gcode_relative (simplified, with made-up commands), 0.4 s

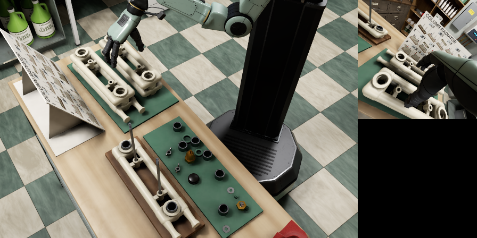R 327 -501 151, 1 0 -100, 87 -50 1, 108, tips 19 -8 149, 31 120 150, 8 120 150, -14 48 79. Base. Camera 1227 77 1126, -56 -23 -79, -38 93 0

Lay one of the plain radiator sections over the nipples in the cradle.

G91 G1 X-44.9 Y-21.9 Z-15.2 A0.0 B0.0 C0.0 S107.7
